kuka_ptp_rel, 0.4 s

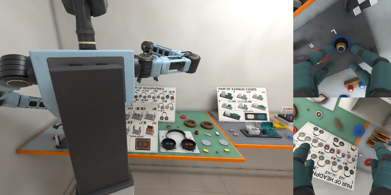R joints 109 94 -90 129 -79 105 127, 332 -361 380, 0 0 -100, 0 100 0, 112, tips 19 -66 131, 19 66 131, -19 66 131, -19 -66 131. L joints 54 50 -98 110 -126 65 104, 347 175 36, 0 -3 -100, 81 58 -2, 31, tips 18 23 131, 19 -24 131, -19 -23 131, -19 23 131. Torso joints 846. Base. Camera -539 -12 590, 87 -34 -35, -36 -93 0

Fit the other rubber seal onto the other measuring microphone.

R: PTP_REL {A1 -0.04, A2 0.05, A3 -0.03, A4 0.04, A5 -0.05, A6 -0.06, A7 -0.02}
L: PTP_REL {A1 6.38, A2 4.48, A3 2.68, A4 8.17, A5 6.13, A6 6.35, A7 1.63}
L: GRIP(30.4)
